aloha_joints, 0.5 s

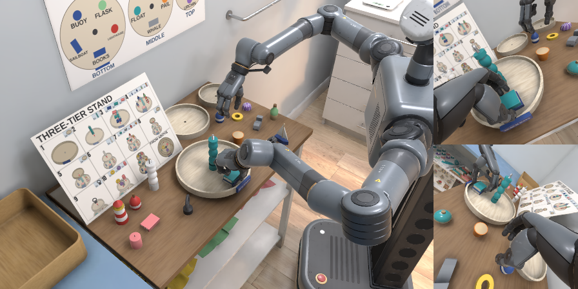R joints 72 70 -69 111 95 -49 -5, 583 -104 93, 0 0 -100, 50 87 1, 43, tips 17 17 124, 26 77 124, 6 77 124, -13 40 67. L joints 66 88 -79 130 65 -36 48, 525 160 51, -8 -16 -98, -90 44 0, 45, tips 16 -16 124, 26 -77 125, 6 -77 124, -13 -40 64. Torso joints 542. Base. Camera 393 1018 970, 16 -72 -68, -98 -21 0
[1.149, 1.528, -1.382, 2.277, 1.141, -0.632, 0.835, 0.47, 0.016, -0.016, 0.124, 0.026, -0.077, 0.125, 0.006, -0.077, 0.124, -0.013, -0.040, 0.064, 1.261, 1.218, -1.203, 1.942, 1.655, -0.847, -0.084, 0.45, 0.017, 0.017, 0.124, 0.026, 0.077, 0.124, 0.006, 0.077, 0.124, -0.013, 0.040, 0.067, 0.542, 0.000, 0.000, 0.000]

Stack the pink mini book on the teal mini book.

[1.212, 1.566, -1.339, 2.291, 1.272, -0.683, 0.773, 0.48, 0.017, -0.016, 0.124, 0.026, -0.078, 0.125, 0.006, -0.078, 0.124, -0.013, -0.040, 0.067, 1.261, 1.219, -1.203, 1.942, 1.655, -0.847, -0.084, 0.44, 0.017, 0.017, 0.124, 0.026, 0.077, 0.124, 0.006, 0.077, 0.124, -0.013, 0.040, 0.067, 0.542, 0.000, 0.000, 0.000]
